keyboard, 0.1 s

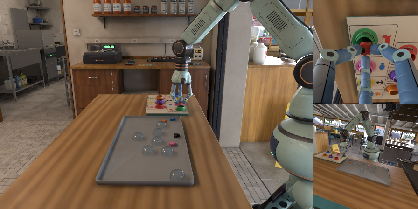R 114 327 1118, -1 100 0, -86 -1 51, 15, tips 0 -16 146, 15 9 146, -11 6 146. Base. Camera 389, 0 30 96, 100 1 0

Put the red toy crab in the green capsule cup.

> f2 x1
